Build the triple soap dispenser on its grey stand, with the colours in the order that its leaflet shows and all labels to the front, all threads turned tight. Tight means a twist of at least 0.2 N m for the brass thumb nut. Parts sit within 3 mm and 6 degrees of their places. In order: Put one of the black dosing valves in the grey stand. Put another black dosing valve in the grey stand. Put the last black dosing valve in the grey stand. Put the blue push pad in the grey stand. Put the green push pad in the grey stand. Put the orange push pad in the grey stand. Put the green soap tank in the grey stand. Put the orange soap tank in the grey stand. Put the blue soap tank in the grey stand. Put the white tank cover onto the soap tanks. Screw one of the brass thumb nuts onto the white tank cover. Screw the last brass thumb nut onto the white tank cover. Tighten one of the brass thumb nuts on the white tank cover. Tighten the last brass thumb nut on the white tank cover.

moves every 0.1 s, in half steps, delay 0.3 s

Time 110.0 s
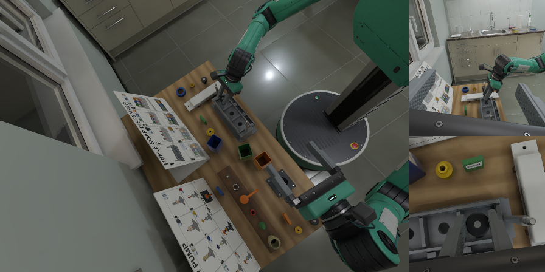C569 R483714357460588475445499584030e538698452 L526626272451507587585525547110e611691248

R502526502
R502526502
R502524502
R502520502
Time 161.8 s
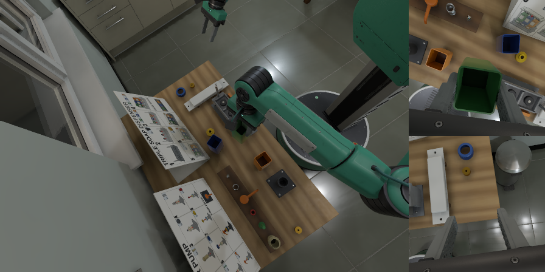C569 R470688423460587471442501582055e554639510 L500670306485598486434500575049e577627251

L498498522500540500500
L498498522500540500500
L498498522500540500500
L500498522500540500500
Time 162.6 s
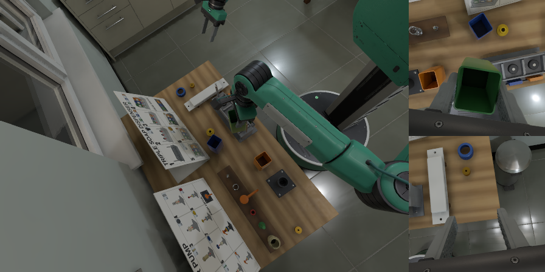C569 R470688423460587471442501582055e554639510 L497670316480598497487501599049e575627254

L508498523500540502500
L510498525500538500500
L510498525500540500500
L510500523500540500500
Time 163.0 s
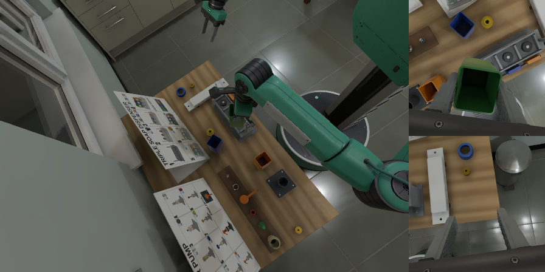C569 R470688423460587471442501582055e554639510 L497670321479598503516500599049e575628254

L510504521500540500500
L510508521500538500500
L510516521500538500500
L510524521500540500500
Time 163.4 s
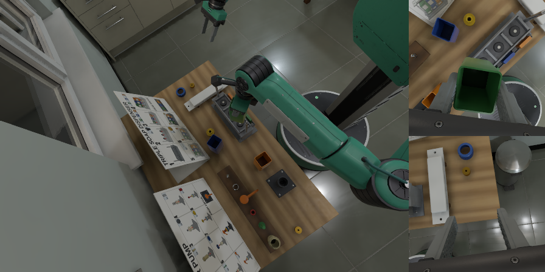C569 R470688423460587471442501582055e554639510 L499670326481598509544500590049e574629255

L507540517500540500500
L507558513502538500500
L505582508502534500500
L504600504500528500500
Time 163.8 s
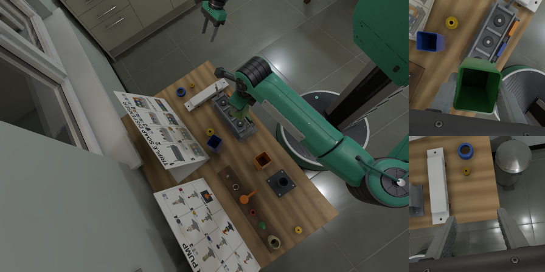C569 R470688424460587471442501582055e554639510 L500676331485598513568500574049e573633257

L504594502500520502500
L504576500500514502500
L502542498
L502512498
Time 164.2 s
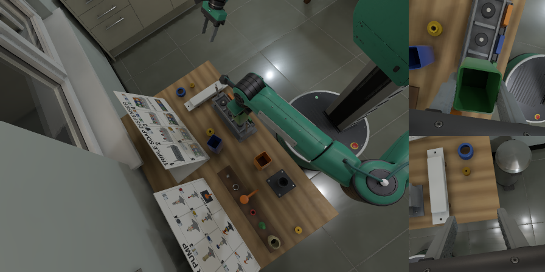C569 R470688423460587471442501582055e554639510 L500693332488598517581500559049e574641257

L504498500
hold
hold
hold
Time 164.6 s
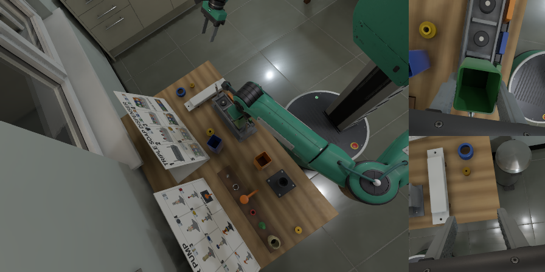C569 R470688423460587471442501582055e554639510 L500701332488598517583500555049e574646258

L502508498500502500500
L502520498
L502526500500502498500
L502522500
L502518500
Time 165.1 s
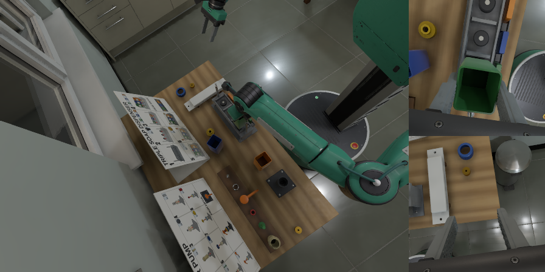C569 R470688423460587471442501582055e554639510 L500703332488598517584500555049e574647258

L502514498
L504506498
hold
hold
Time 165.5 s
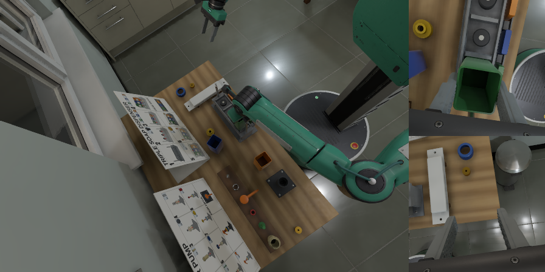C569 R470688423460587471442501582055e554639510 L500708332489598517584500554049e574650259

L502500500
L502500500500500500523
hold
hold
hold
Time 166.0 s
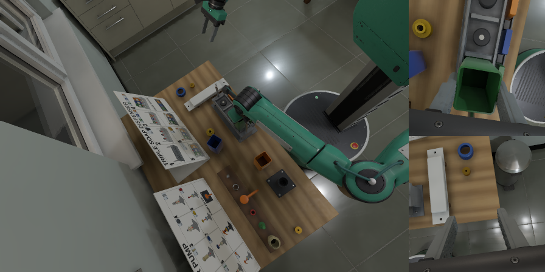C569 R471688423460587471442501582055e554639510 L500708332489598517584500554053e574650259

L504492496
L511464485
L518438469504500502500
L531446441508502505500
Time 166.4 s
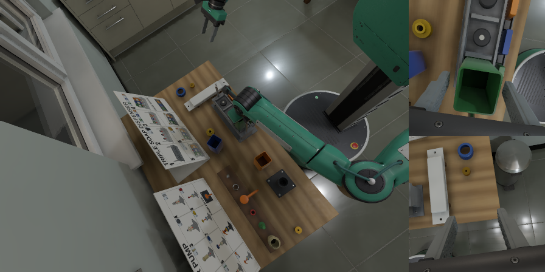C569 R470688423460587471442501582055e554639510 L500708332489598517584500554072e575650258

L545476416511502507500
L551498404513500509500
L550506402515500509500
L549508404515500509500
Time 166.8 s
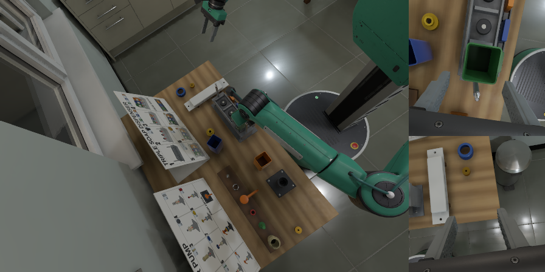C569 R470688424460587470442501582055e554639510 L506699321486597522584500554072e583647246

L549508406515500507500
L549510406513502507500
L547514408513502507500
L542528420511500507500
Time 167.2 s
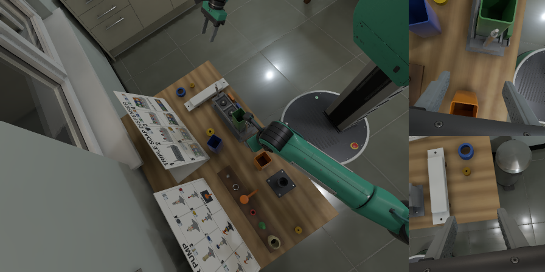C569 R470688423460587471442501582055e554639510 L516700300480593532584500554072e603651230

L533538437510500505500
L521528464506500504500
hold
hold
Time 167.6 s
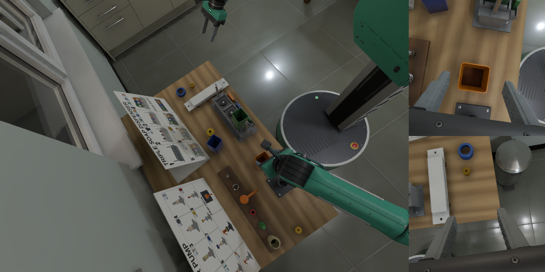C569 R471688423460587471442501582055e554639510 L524706284476589539585500553072e621654221

hold
hold
hold
L498528504500500500503
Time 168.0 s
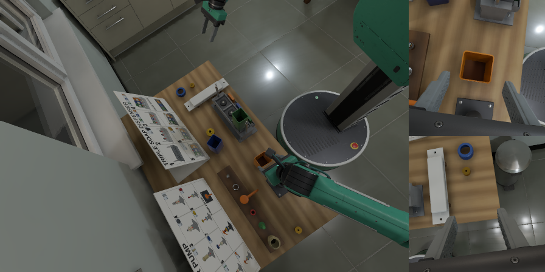C569 R470688423460587471442501582055e554639510 L525707282475588540585500553072e623655221

L495554508
L495562510e485522513
L497552510
L497540508500498500500
L498530506
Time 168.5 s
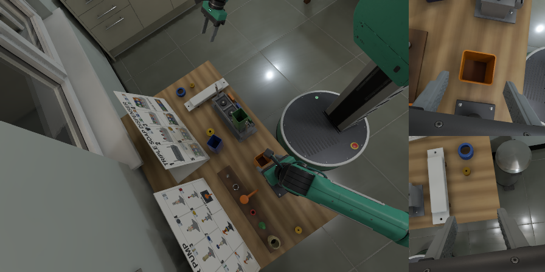C569 R471688423460587471442501582055e554639510 L524715283475588540585500553075e621658222

L500516504
L502506500
hold
hold
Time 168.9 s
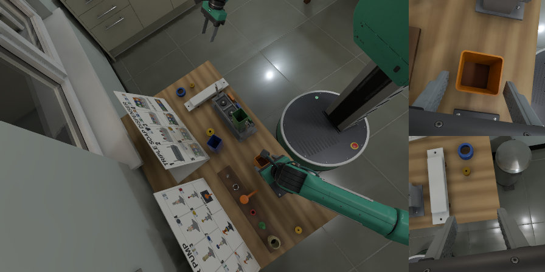C569 R470688423460587471442501582055e554639510 L523723285475588540584499554075e620661224

L504498500500500500460
L504498500500500500460
L502498500500500500460
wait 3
L502498500500500502460
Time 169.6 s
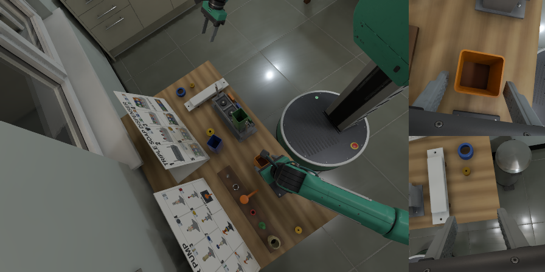C569 R470688423460587471442501582055e554639510 L523723285475588540584499554075e620661224

L502498498500500502490
L500494500500500500490
L487470507500492500490
L467446517500484500500
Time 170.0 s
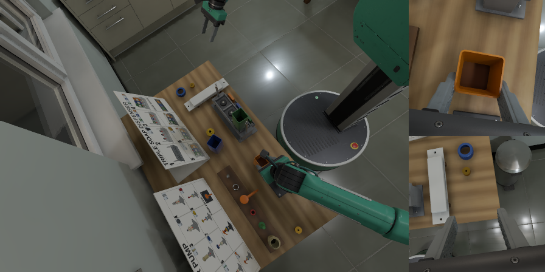C569 R470688423460587471442501582055e554639510 L523723285475588540584500554053e620661224

L444430525500474500500
L426426534500466500500
L419424537500462502500
L419426537500462502500
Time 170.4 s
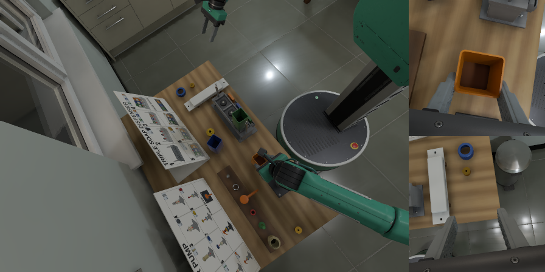C569 R471688423460587471442501582055e554639510 L518716287472588538580499560053e615658225

L419428537500462502500
L419428537498462502500
L419426537498462502500
L421428538500462500500
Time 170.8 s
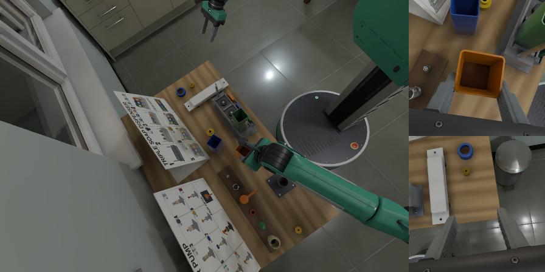C569 R470688423460587471442501582055e554639510 L501701295463588529561499579053e599653233

L433440545500460500500
L446452552500460502500
L465472561498460502500
L481488570500460502500
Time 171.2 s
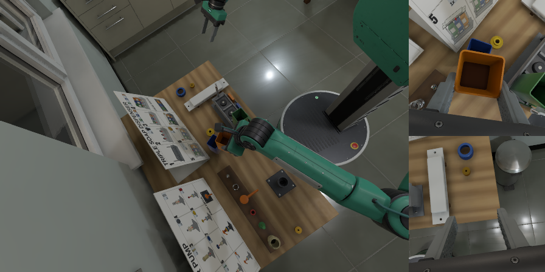C569 R470688423460587471442501582055e554639510 L483687303457589517536500593053e583645245

L498506580500460502500
L511520585500460502500
L519530591500460500500e460506573
L523532592500460500500
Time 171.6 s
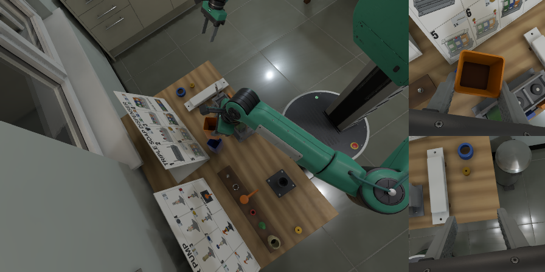C569 R470688424460587471442501582055e554639510 L476682317453588503508500600053e573642258

L526532594500460500500
L525532592500460502500
L525534592500460502500
L525534588500462500500
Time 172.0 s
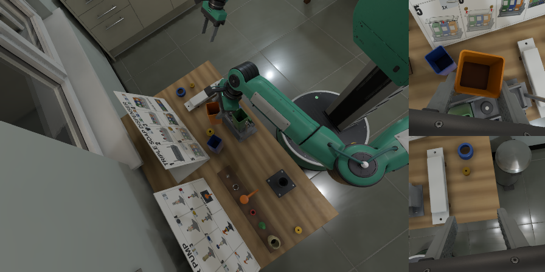C569 R470688424460587471442501582055e554639510 L479689336454588489478501598053e565644274

L522540574500468500500
L516538553500478502500
L510522525500488502500
L505506508
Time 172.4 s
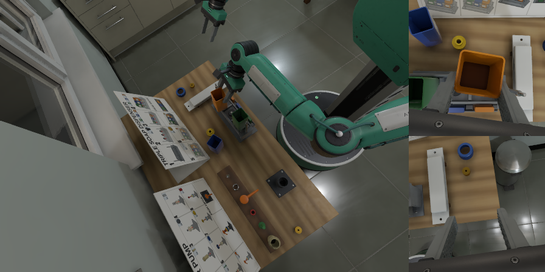C569 R470688424460587471442501582055e554639510 L484697355459588477452501588053e561649294

hold
hold
L504510500502500498500
L504520498504500498500
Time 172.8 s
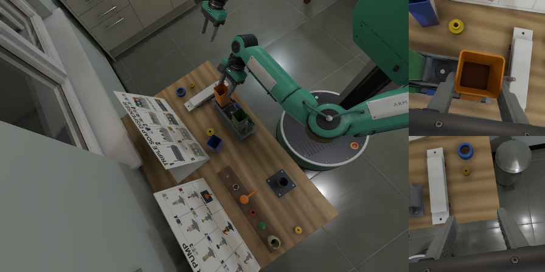C569 R470688423460587471442501582055e554639510 L485701360460588473445501584053e560650298

L504526498
L502522498
L504518500
L504514500
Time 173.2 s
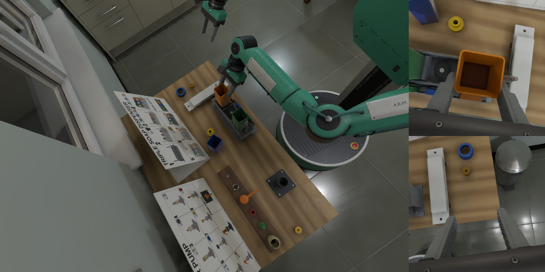C569 R470688424460587471442501582055e554639510 L485704360461588475445500584053e561653298

hold
hold
hold
L502500500500500500510
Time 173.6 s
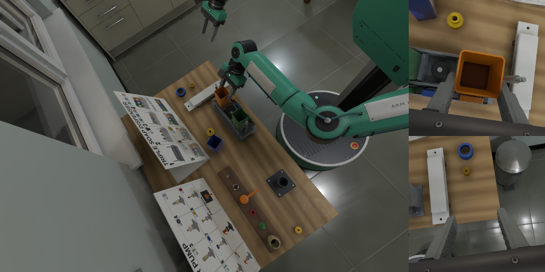C569 R470688423460587471442501582055e554639510 L485708360461588474445500584053e561654299

L502500500500500500506
hold
hold
L508478497500498500500
L514442495
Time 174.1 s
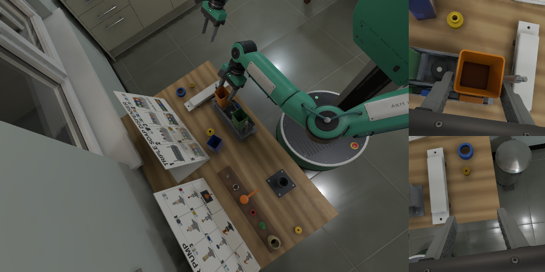C569 R471688423460587471442501582055e554639510 L485708360461588474445500584059e561654299

L510428471500492500500
L495442432500484500500
L480468403498480500500
L473484392498478502500
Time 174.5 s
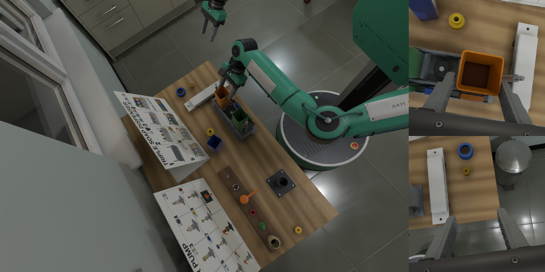C569 R470688423460587471442501582055e554639510 L486701360461588474444500583059e561650296

L471498392498478502500
L472508396498478502500
L474518398496478502500
L476528398496478502500
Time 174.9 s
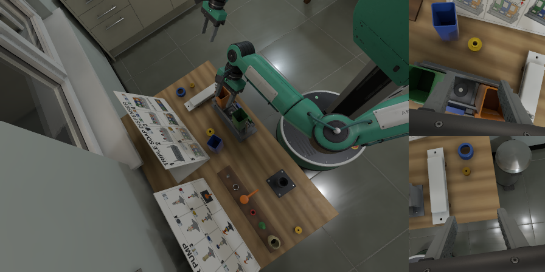C569 R470688423460587471442501582055e554639510 L482695340465588468433500574059e562648286

L477540410498482502500
L482552425498486502500
L490546451498490500500
L498524478
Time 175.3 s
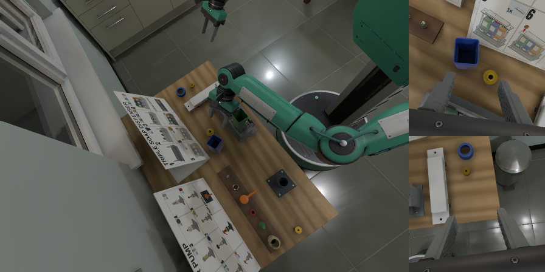C569 R470688424460587471442501582055e554639510 L476700319470587461422501562059e564649280

L502502496
L504496500500500502500
hold
hold
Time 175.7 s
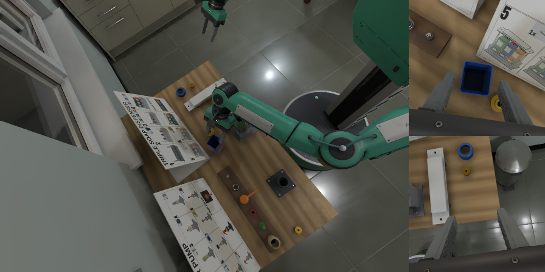C569 R470688423460587471442501582055e554639510 L473708310472587458418501558059e565652279

L498526494500500502511
L493552491
L493560489
L493546491
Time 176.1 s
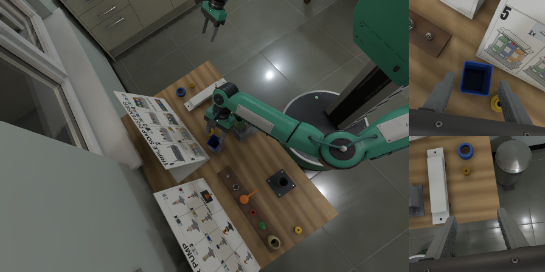C569 R470688423460587471442501582055e554639510 L473708310471586458418500557059e565653279

L497538492
L500528494
L502514496
L502504498
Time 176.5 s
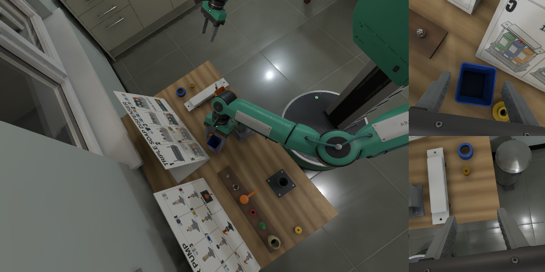C569 R470688423460587471442501582055e554639510 L471720308471586458418500557070e566658282

hold
hold
L504498500502500500460
L504498500500500500460
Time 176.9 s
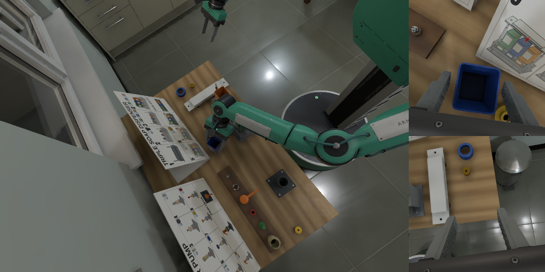C569 R470688423460587471442501582055e554639510 L471723307471586458418500557070e566659283

L504498500500500500460
L502498500500500500490
L502492500500502500490
L504468502500508502490
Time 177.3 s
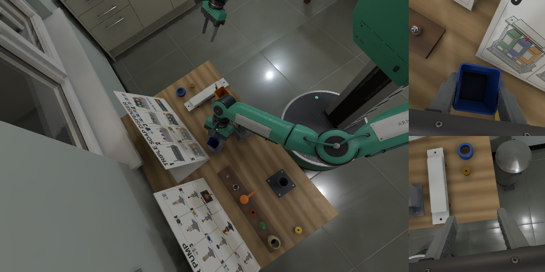C569 R470688423460587471442501582055e554639510 L471723307471586458418500557049e566659283

L506440506500516502500
L511420511500526500500
L513414513500534500500
L511414515500538500500
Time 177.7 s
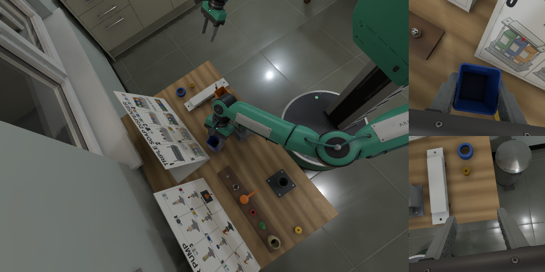C569 R470688423460587471442501582055e554639510 L471717308468586460422500562049e566656279

L511414517500540500500
L512414519500540500500
L511416517500538500500
L511416517500538500500
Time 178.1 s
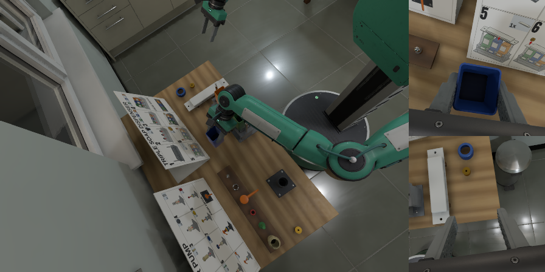C569 R470688423460587471442501582055e554639510 L473700312459586470441500581049e568648269

L513416517502540500500
L516424519502540500500
L516436523500538500500
L516444529500538500500
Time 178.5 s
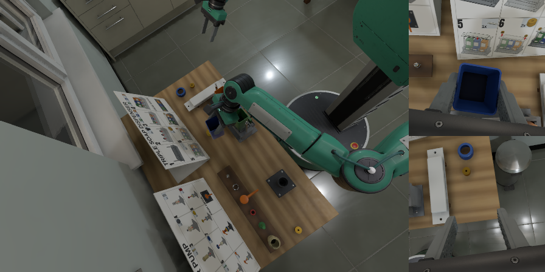C569 R470688423460587471442501582055e554639510 L475682315452586483466500594049e571639262

L519454533500540500500
L521464534500540500500
L523472536500540500500
L525480540500538500500
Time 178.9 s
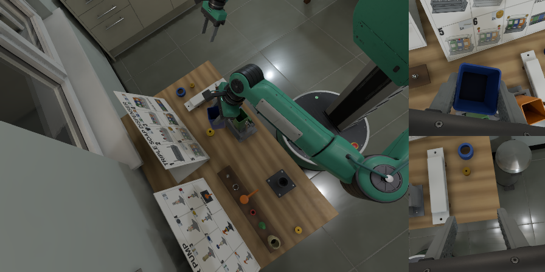C569 R470688423460587471442501582055e554639510 L478671321449586497494500600049e572634258

L526486544502540500500
L528494544502540500500
L528500546500540500500
L526504544500538500500
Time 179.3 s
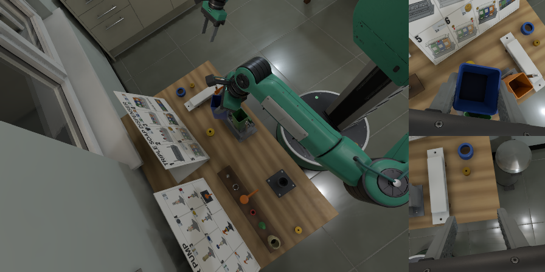C569 R470688423460587471442501582055e554639510 L482667330451586512523500597049e573634257

L525510542500538500500
L523522538500540500500
L523534536500540500500
L518556529502538500500
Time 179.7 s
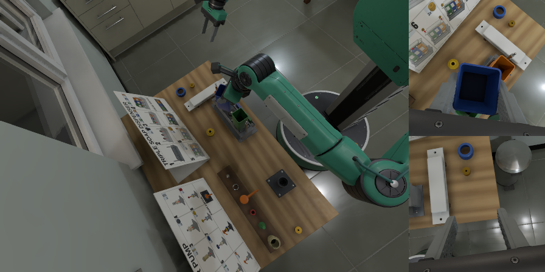C569 R470688423460587471442501582055e554639510 L487668339456586525549499587049e573636257

L514574521502538502500
L509594509502536500500
L506600504500530500500
L504596500500522500500
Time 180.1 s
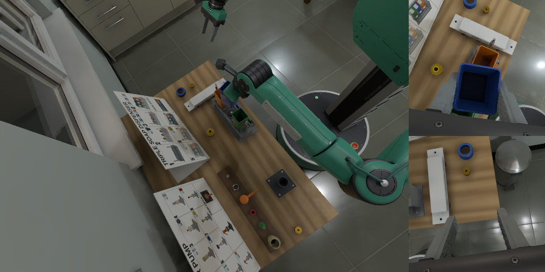C569 R470688424460587471442501582055e554639510 L491679346465586537572499569049e573644258

L504576500500514502500
L504542498500508502500
hold
L502498498500500500500
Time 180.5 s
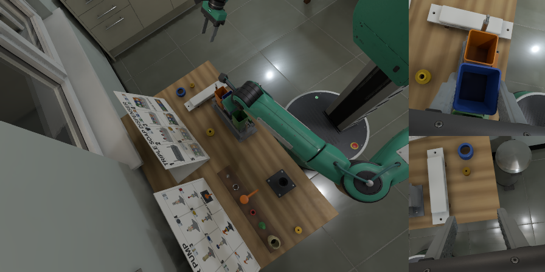C569 R470688423460587471442501582055e554639510 L491699347472586543583499556049e575655260

L502496500
L502498500
L502508500498500500500
L500518500498498498500
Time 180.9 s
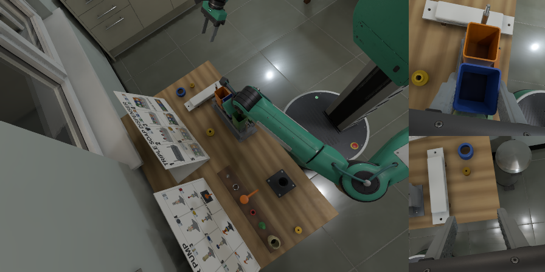C569 R471688423460587471442501582055e554639510 L491701347472586543584499555049e575656260

L502522500
L502522500500500500500
L502520498
L502514498
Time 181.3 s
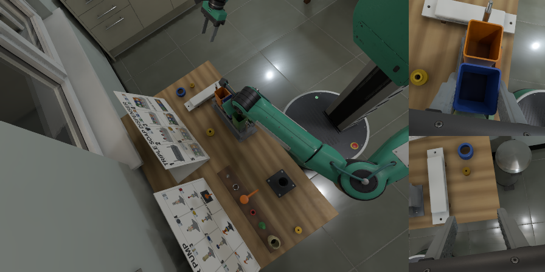C569 R470688423460587471442501582055e554639510 L491704347473587542583499556049e575657261

L504508500
hold
hold
hold
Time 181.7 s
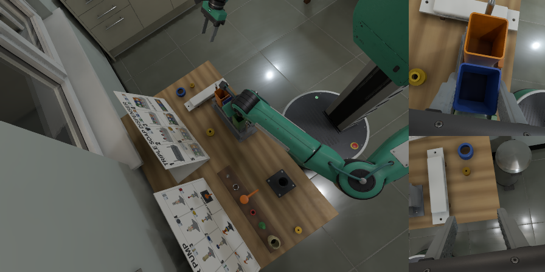C569 R470688423460587471442501582055e554639510 L491708346473586542583499555049e576659261

R502498500500498500511 L502498498500500500523
hold
hold
L504498500
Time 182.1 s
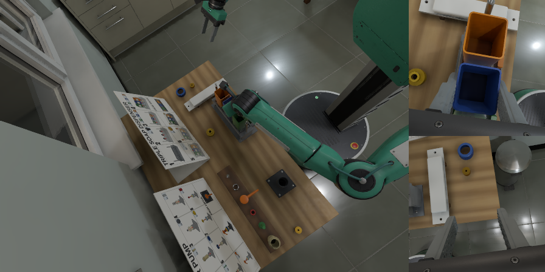C569 R470688423460587470442501581065e554639510 L491708347472586542583500555050e576659261

R502500494 L506492498
R491516467502502500500 L511464485500496498500
R479536435 L518432469500490498500
R471550414 L526428452502480496500
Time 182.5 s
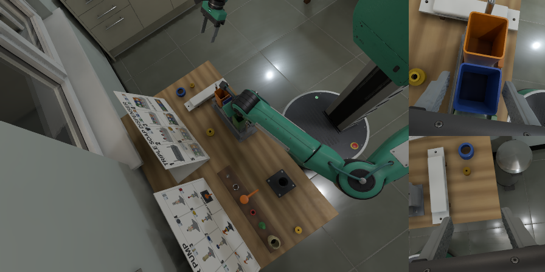C569 R470688423460587470442501581066e554639510 L491708346473586542583499555072e576659261

R469552410502502500500 L531442441503472492500
R469550408502502500500 L533454437503466490500
R468552406502502500500 L535458435503462490500
R467552410502502500500 L535466437503462490500
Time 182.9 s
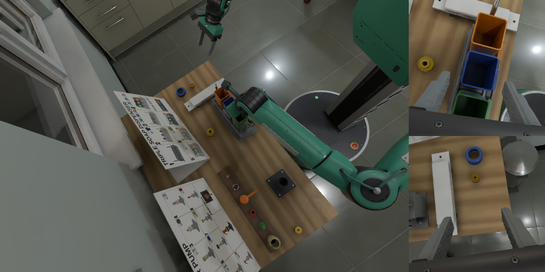C569 R464698408460587472443501582066e543657498 L495695338470587539575496566072e580653252

R467554408 L533468437503462490500
R467554410502502500500 L533474437503462490500
R469554414 L533480437503462490500
R474560426500502500500 L533488437503462490500
